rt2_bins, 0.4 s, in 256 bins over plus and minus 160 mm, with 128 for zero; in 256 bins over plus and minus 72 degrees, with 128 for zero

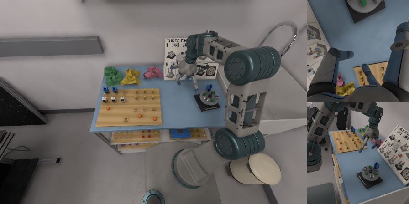R 547 -48 153, 2 3 -100, -52 85 2, 39, tips 0 -29 157, 124 0 138, 0 29 157, -124 0 138. Base. Head -2 57. Camera 10 160 731, 55 -2 -83, -3 -100 0

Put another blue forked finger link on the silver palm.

0 135 213 122 127 130 156 193 128 128 128 128 128 128 128 128 128 128 128 128 128 128 128 128 128
